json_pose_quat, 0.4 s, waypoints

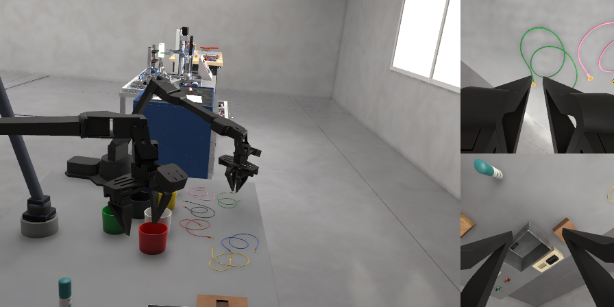R 393 -314 227, 7 -2 -100, 55 84 3, 66. L 525 381 54, 0 9 -100, -86 52 5, 14. Camera 629 -1118 649, -9 95 -30, 99 12 9
{"right": {"position": [0.393, -0.314, 0.227], "rotation": [0.038, 0.286, 0.957, 0.003], "gripper": 0.066}, "left": {"position": [0.525, 0.381, 0.054], "rotation": [0.020, -0.490, 0.871, 0.038], "gripper": 0.014}}

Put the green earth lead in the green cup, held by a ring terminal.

{"right": {"rotation": [0.037, 0.286, 0.958, 0.003]}, "left": {"position": [0.539, 0.399, 0.041], "rotation": [0.018, -0.505, 0.862, 0.038]}}
